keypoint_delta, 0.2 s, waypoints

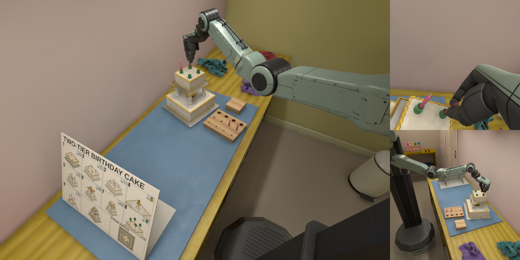R -28 484 910, -5 100 6, -43 -8 90, 0, tips 20 47 149, 22 68 150, 8 54 76, -13 51 68. Base. Camera 790, 0 75 66, 100 1 0

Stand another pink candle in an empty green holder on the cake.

R500510500t502513495i502488496m500500500r500500501 B500500500
